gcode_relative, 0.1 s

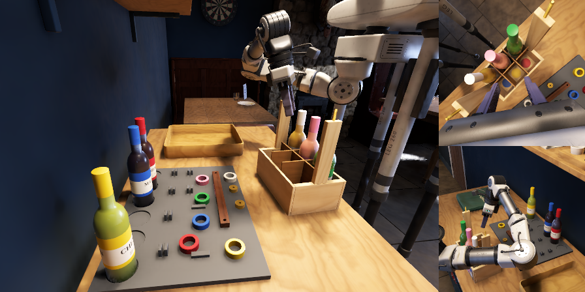R 526 149 272, -26 17 -95, 55 84 0, 52. Base. Camera 845 728 427, -17 -90 -40, -98 18 2

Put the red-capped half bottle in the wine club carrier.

G91 G1 X19.3 Y-2.0 Z0.4 A0.0 B0.0 C-4.0 S52.1
